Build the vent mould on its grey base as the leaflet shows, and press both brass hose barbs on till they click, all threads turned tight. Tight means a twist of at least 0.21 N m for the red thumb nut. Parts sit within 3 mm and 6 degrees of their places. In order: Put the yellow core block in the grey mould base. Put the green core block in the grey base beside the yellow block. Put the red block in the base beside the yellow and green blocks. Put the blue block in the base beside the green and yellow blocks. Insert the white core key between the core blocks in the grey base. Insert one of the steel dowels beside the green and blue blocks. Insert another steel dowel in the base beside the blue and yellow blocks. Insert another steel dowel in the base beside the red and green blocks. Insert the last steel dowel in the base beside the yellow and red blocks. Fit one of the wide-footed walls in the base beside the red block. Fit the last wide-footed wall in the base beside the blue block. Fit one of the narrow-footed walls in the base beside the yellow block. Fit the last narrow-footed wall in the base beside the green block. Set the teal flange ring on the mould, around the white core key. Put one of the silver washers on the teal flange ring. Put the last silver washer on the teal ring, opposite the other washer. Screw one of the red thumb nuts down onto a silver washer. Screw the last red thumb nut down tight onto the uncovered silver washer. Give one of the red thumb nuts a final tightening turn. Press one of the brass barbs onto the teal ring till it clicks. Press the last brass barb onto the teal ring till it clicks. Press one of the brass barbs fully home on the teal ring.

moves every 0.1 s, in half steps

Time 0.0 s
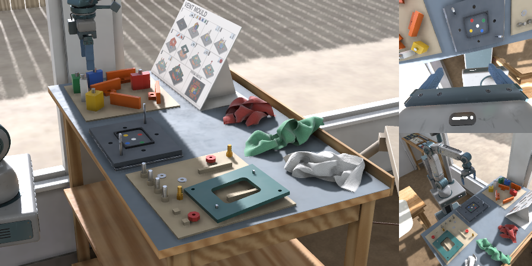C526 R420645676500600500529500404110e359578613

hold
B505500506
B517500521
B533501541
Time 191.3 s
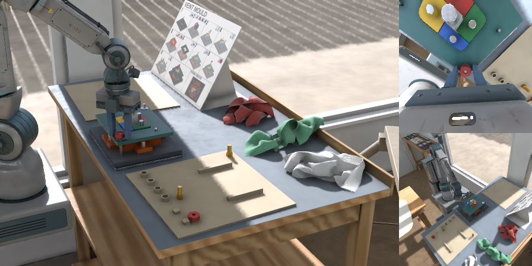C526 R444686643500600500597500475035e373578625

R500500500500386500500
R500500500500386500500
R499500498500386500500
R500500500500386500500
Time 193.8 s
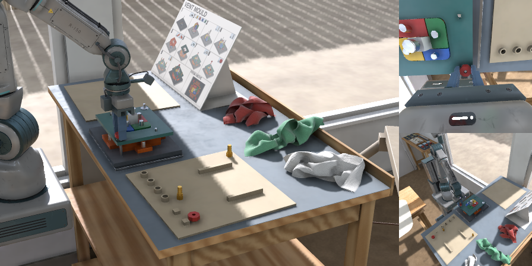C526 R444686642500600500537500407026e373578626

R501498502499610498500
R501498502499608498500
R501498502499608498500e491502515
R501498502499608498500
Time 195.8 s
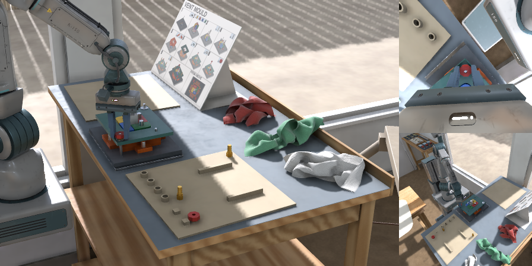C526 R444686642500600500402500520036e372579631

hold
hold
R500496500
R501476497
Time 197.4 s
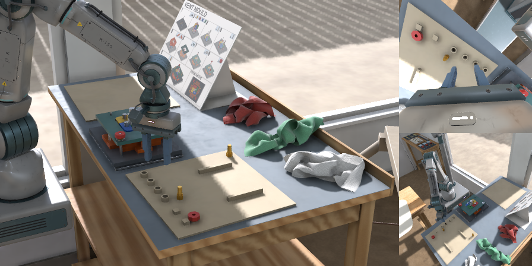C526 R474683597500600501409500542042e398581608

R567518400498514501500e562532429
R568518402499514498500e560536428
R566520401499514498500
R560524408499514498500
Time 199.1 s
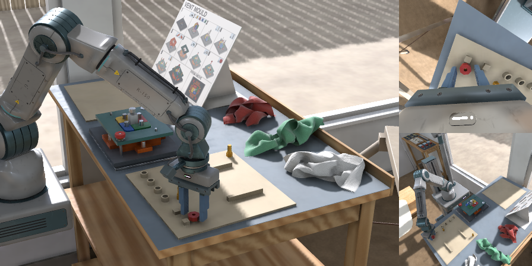C526 R495702566500600501417500556042e422598583

hold
hold
R500500500500500500460
R500500500500500500460
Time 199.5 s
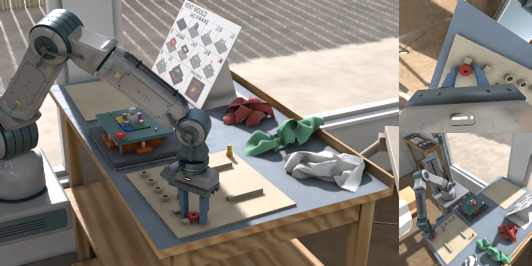C526 R495703566500600501417500556036e422598583

R500500500500500500463
hold
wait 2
R499476503500494500500
R497452508500488500500
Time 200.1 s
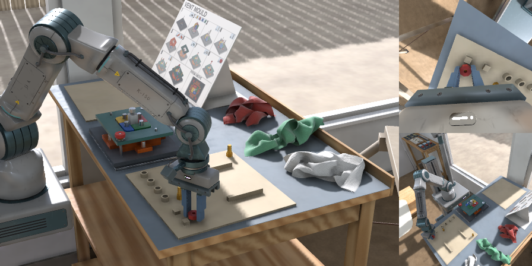C526 R495700566500600501415500553026e422598584

R489438535500478500500
R479444566500468500500
R471456592500462500500
R467468604500460500500e460466544
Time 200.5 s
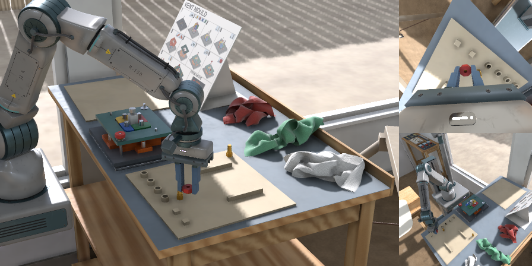C526 R491690580501600500406500534026e415591591

R465478609501460502500e464472542
R465478609501460502500e465474544
R466478611501460502500e466476546
R466478611500460500500e467478545
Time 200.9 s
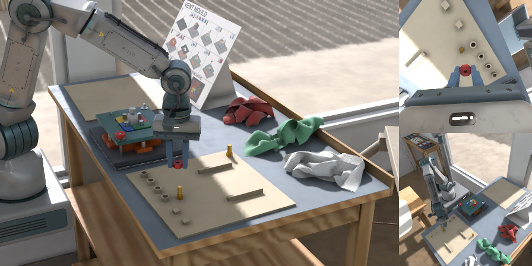C526 R484686602500600500400500506026e407585600

R465478609500460500500
R465478609503460501500
R466478611503460501500
R468478610501460502500
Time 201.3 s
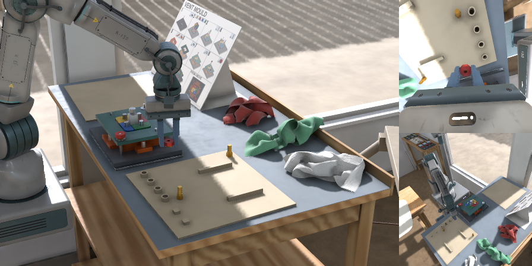C526 R478681624500600501402500479026e401582609

R466478611500460500500
R466478611500460500500
R465478609502460499500
R465478609500458500500
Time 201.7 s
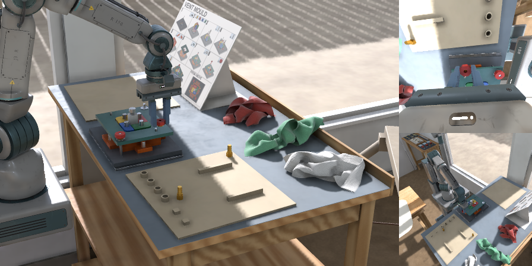C526 R471677646500600500412500452026e397580616

R465478609501458502500e499500513
R468478610501460502500e510502507
R467478609503460501500e516504506
R468478610502460499500e524504509
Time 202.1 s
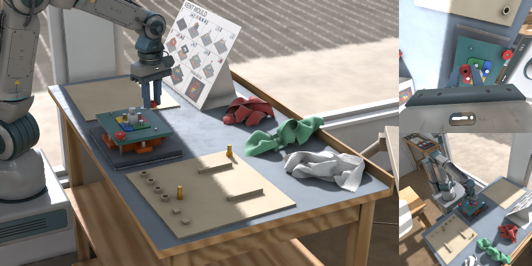C526 R464672668500600500429500429026e398580619

R468478610500460500500e535508509
R467480609500460500500e544512511
R468488601500462500500e550514515
R473498586502468499500e551516517
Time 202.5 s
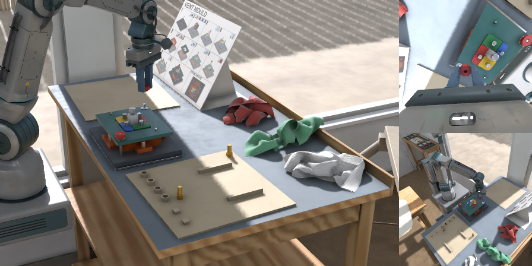C526 R458669689500600500450500413026e406582621

R484516557502476499500e543516514
R492528527501478502500e532514508
R497524508500446500500e531512495
R499510503500408500500e533514481
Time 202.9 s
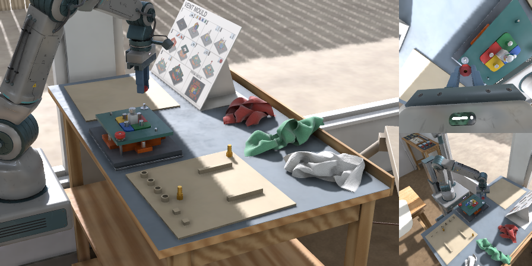C526 R456673695500600500478500402026e414585623

R500502500500386500500e540518471
R501500497501382502500
R502500499500380500500e550526469
R500500500500378500500
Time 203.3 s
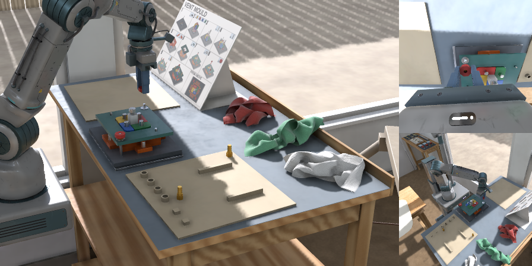C526 R456673695500600501556501417026e422589617

R498500501500378500500e559538470
R500500500500380500500
R502500499500380500500e562546473
R500500500500380500500
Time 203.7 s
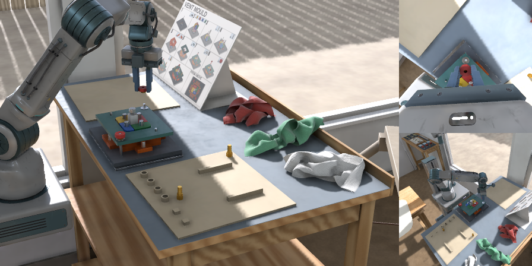C526 R456673695499600501599501486026e434597611

R500502500500380500500e561554480
R499502498500380500500
R500500500500378500500e558560488
R498500501500378500500
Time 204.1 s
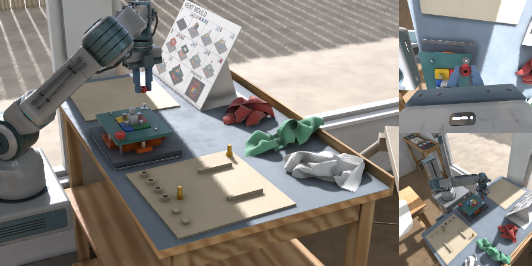C526 R456673695499600501577500564026e445608607

R498500501499378498500e551560497
R498500501499386498500
R500500500500426500500
R500500500500470500500
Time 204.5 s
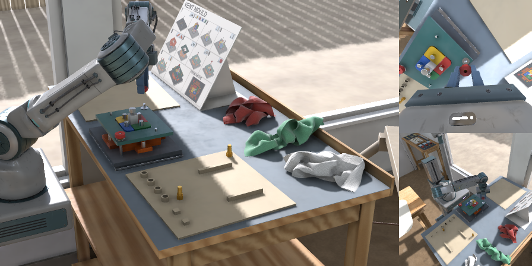C526 R456673695500600500524500597026e454618606

R500500500
R500500500500500500500
hold
hold
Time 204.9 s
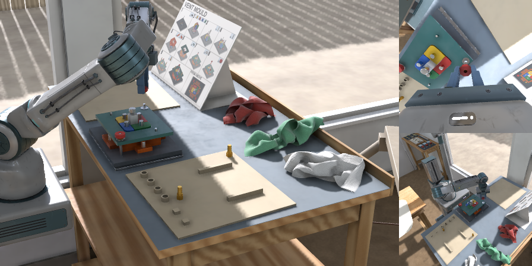C526 R456673695500600500523500597026e454619606

R500516500
R501534502
R501546502
R503542501e514520502
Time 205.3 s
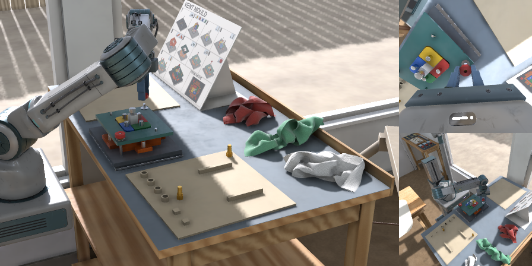C526 R456680695500600500523500597026e455620607

R500532500
R500524500
hold
R500504500
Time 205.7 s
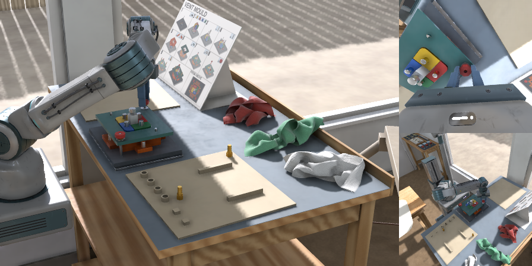C526 R456684695500600500523500597026e457622607

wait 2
R500508500
R500514500500506500500
R500512500498544501500
R500508500498586501500e476464506
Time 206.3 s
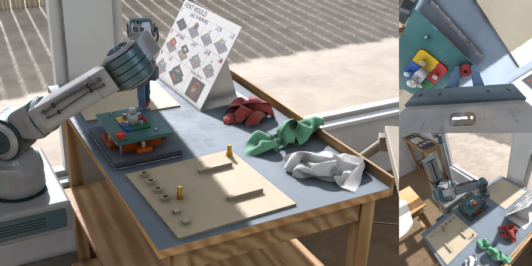C526 R456685695500600500533500595026e456621607

R500508500499610498500e467454506
R500508500500616500500e463450510
R500508500500618500500e459448511
R500508500500618500500e456448515
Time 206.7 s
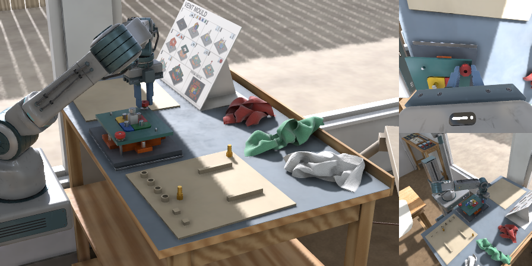C526 R456685695500600500589500545026e449611608

R499508498500616500500e455450518
R499508498500616500500e452450521
R499508498500618500500e451452524
R499506498500618500500e449454527
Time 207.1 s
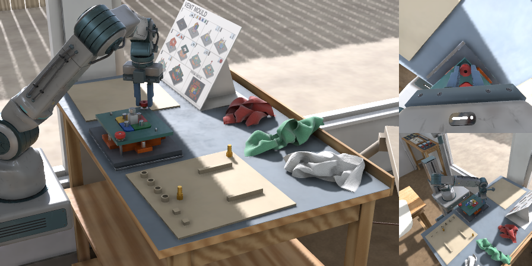C526 R456685695500600500595500468026e439601612

R499506498500618500500
R499506498500618500500e450462531
R499506498500618500500
R499506498500616500500
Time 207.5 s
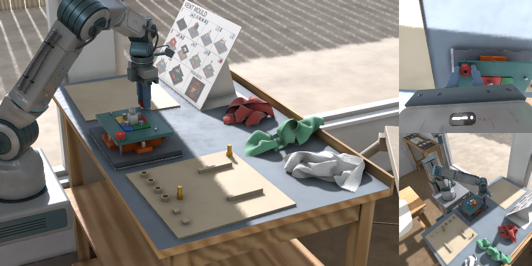C526 R456685695500600501543501410026e429593618

R499506498500616500500e455474533
R499506498500618500500
R499506498500618500500e464482527
R501506497500618500500
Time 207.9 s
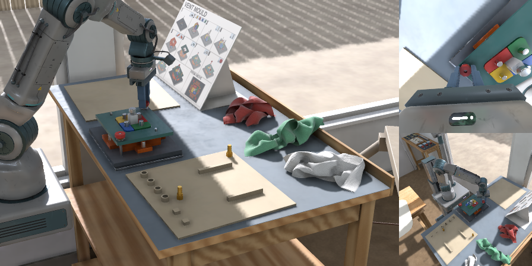C526 R456685695500600500466500406026e421589624

R501504497500618500500
R501504497500618500500e471488524
R501504497500618500500
R501504497500618500500
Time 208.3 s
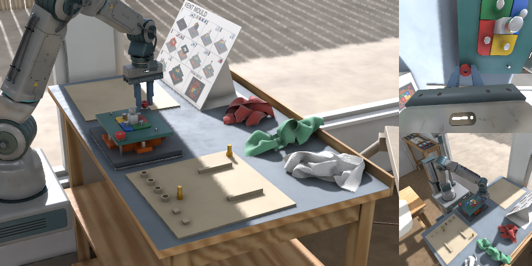C526 R456685695500600501409500459026e415586628

R501504497499616498500
R501504497500610500500e487496515
R501504497500574500500
hold
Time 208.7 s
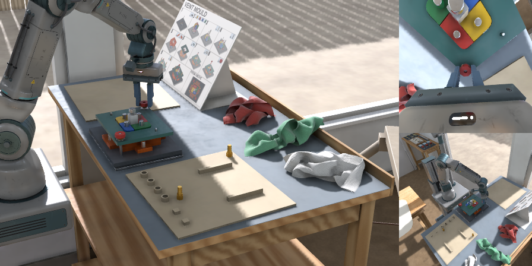C526 R456685695500600500404500526026e411585631

hold
hold
R501504497500502500510
R501504497500502500509
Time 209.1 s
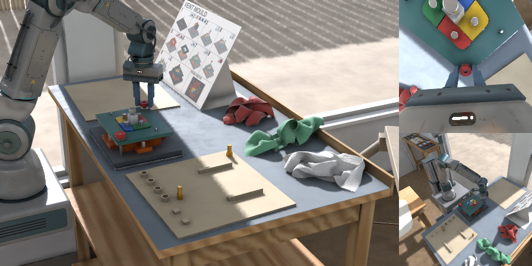C526 R456686695500600500404500529036e411585632

R500504500
R498500501
R498498501499476498500
R500500500500434500500
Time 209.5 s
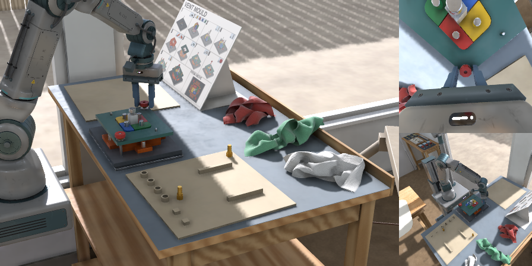C526 R456686695500600500402500519035e411585631

R500500500500400500500
R502500499498388501500e524508481
R499500498498386501500
R500500500500386500500
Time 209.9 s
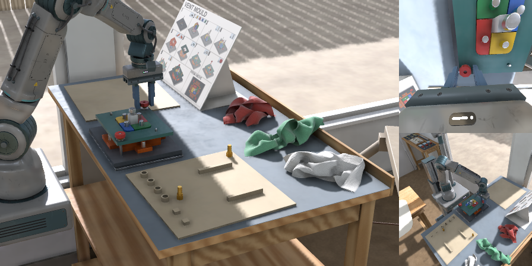C526 R456686695500600500416500446035e415586628

R500500500500386500500e527510477
R500500500500386500500
R502502499499386503500
R500502500501386502500e538520472
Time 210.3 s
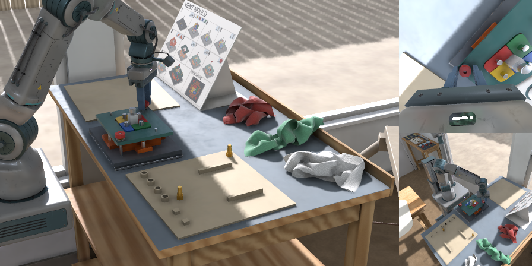C526 R456686695500600500479500402035e421588624

R498500501500386500500
R499500498500386500500e545528469
R500500500498386501500
R501502502498386501500e552536470
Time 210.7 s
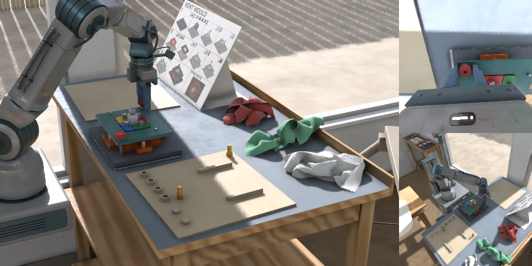C526 R456686695500600500554500416035e429594618

R500500500500386500500
R498500501501388502500e551542471
R500500500500388500500
R500502500500386500500e553548477
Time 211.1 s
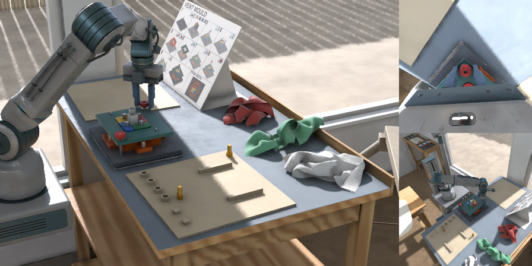C526 R456686695500600500598500478035e439601612

R500502500500386500500
R500502500498386501500e551554482
R500500500498386501500
R498500501500386500500
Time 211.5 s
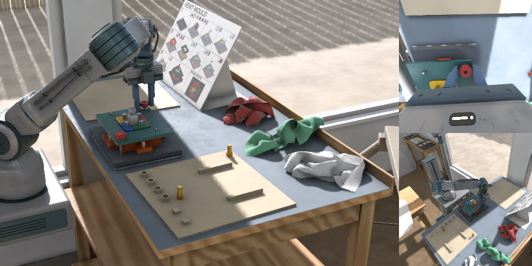C526 R456686695500600500584501554035e449612609

R500500500500386500500e540554491
R500500500500386500500
R500500500500386500500
R500500500500386500500e534552498
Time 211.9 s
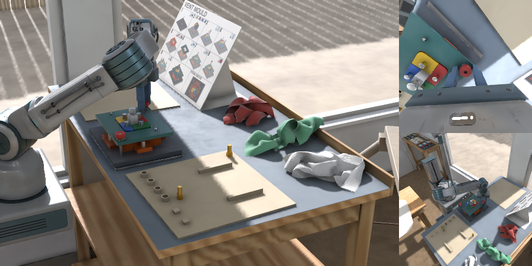C526 R456686695500600500521500598035e456622607

R498500501498386501500
R501502502498386501500e530554504
R500500500500410500500
R500500500500452500500
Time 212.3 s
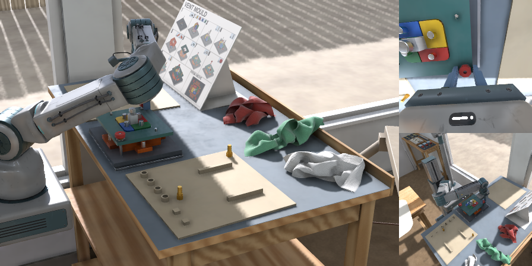C526 R456686695500600500455500589035e462632607

R500500500500486500500
hold
R500500500500500500465
hold
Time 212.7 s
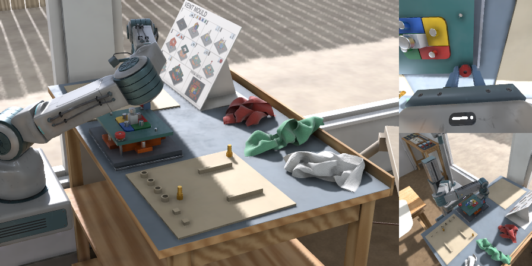C526 R457686695500600500452500588026e462632607

hold
hold
R498500501500524500500
R498500501500566500500e488474497
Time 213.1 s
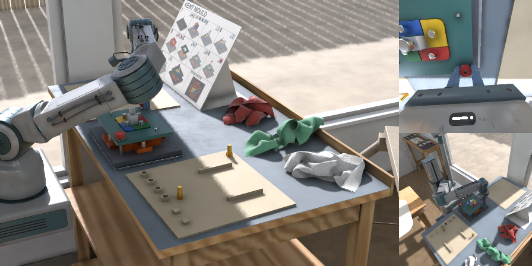C526 R457686695500600500462500592026e462632607

R498500501500600500500
R500500500500612500500e473452499
R500500500500616500500
R500500500500616500500e468450501
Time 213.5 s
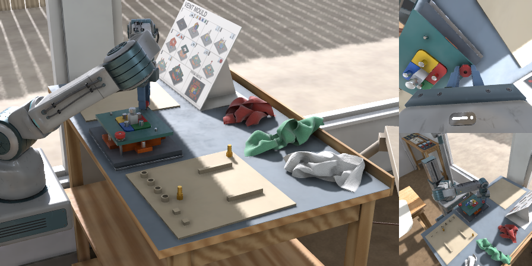C526 R456686695499600500537501593026e457623607

R500500500499614498500
R500500500499614498500e464450507
R500500500499614498500
R500498500499614498500
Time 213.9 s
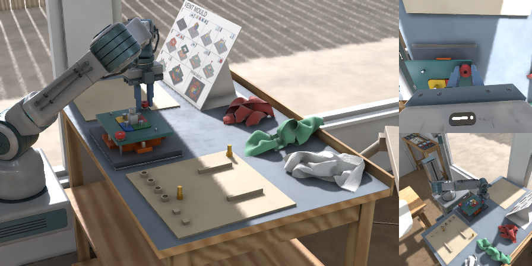C526 R456686695499600500592501540026e449612609

R500498500499614498500e454448514
R500498500499614498500
R500498500499614498500e452452521
R500498500499614498500
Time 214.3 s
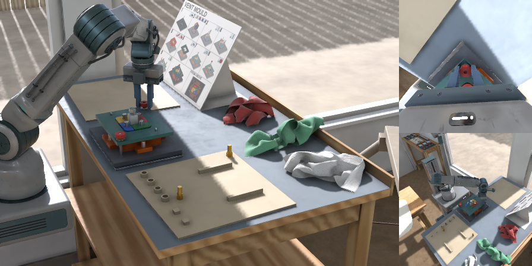C526 R456686695499600500593501463026e440602612

R500498500499614498500e450456526
R500498500499614498500
R500498500499614498500
R499498498499614498500e450466531
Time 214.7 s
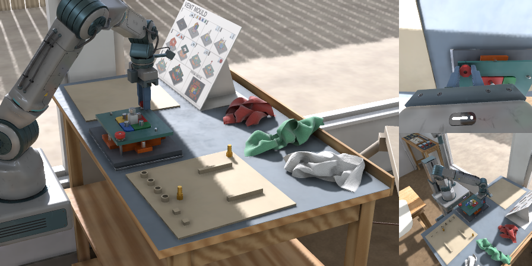C526 R456686695499600501540501408026e430594618

R499498498499614498500
R499498498499614498500
R499496498499614498500e460478529
R499496498497612499500
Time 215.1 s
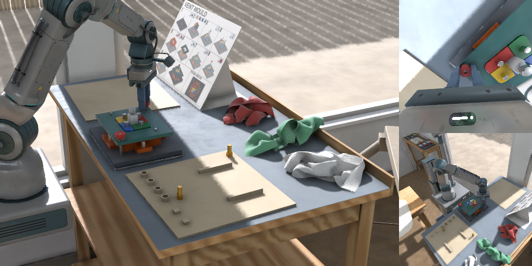C526 R456686695500600501463501407026e421589623

R499496498500612500500
R499496498500614500500
R499496498500614500500e474490520
R499496498500614500500
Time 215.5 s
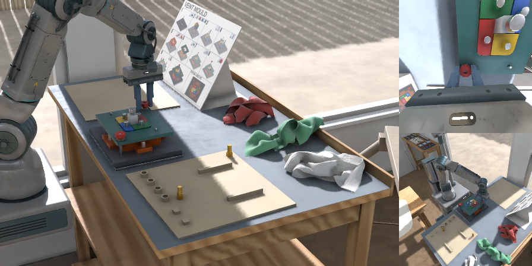C526 R456686695500600501408500460026e415586628

R499496498500614500500
R499496498500614500500
R499496498500590500500
R499496498500548500500
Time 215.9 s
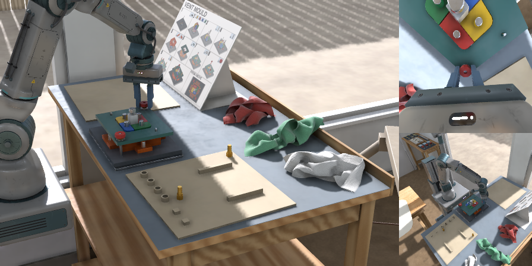C526 R456686695500600500404500527026e411585632

R499496498500516500500
hold
hold
R499496498500498500510
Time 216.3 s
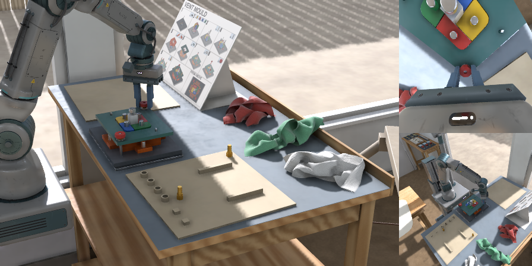C526 R456686695500600500405500530026e411585632

R499496498500498500509
hold
hold
R500500500500492500500
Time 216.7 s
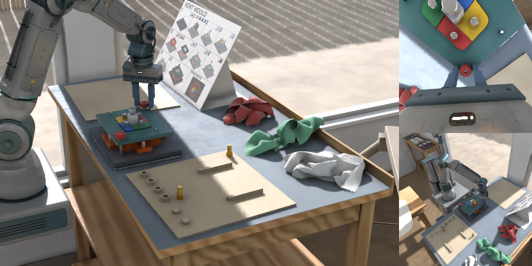C526 R456686695500600500404500529035e411585632

R500500500500456500500e513504490
R500500500498414501500
R502500499498392501500
R500500500500386500500e522508481
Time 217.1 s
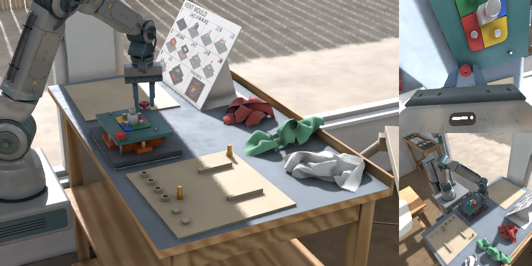C526 R456686695500600500404500473035e413585630

R500500500500386500500
R502502499500386500500
R500500500500386500500e530514478
R498500501498386501500
